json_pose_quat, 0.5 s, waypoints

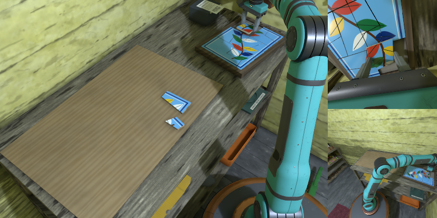R 636 -559 58, 0 0 -100, 100 -8 0, 61. Camera 51 563 856, 47 -46 -76, -70 -72 0
{"arm": {"position": [0.636, -0.559, 0.058], "rotation": [0.000, -0.735, -0.678, -0.003], "gripper": 0.061}}

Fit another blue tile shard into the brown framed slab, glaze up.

{"arm": {"position": [0.636, -0.575, 0.050], "rotation": [0.001, -0.748, -0.664, 0.002], "gripper": 0.056}}
